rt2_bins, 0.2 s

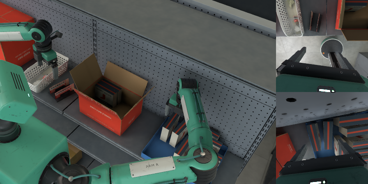R 650 -354 148, 1 0 -100, 0 -100 0, 110. L 445 233 276, 0 0 -100, -20 -98 -1, 110. Base. Camera -235 -583 1182, 63 32 -71, 53 -84 9

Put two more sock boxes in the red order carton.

0 132 129 103 128 128 128 1 128 128 128 128 128 128 0 128 128 128
